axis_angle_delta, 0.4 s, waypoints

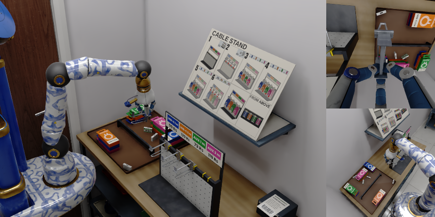R 450 -113 305, 15 13 -98, 44 88 19, 1, tips 0 -7 145, 6 2 146, -11 7 146. Base. Camera -404 -1342 1290, 51 67 -54, 79 -61 0

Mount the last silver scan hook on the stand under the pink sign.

position: -3.6 -14.4 3.5; rotation: -0.54 -0.74 -0.39 5.0; gripper: 0.0; thumb: 0.0 0.6 -0.3; index: -0.9 -0.1 -0.4; middle: 1.1 -0.7 -0.6
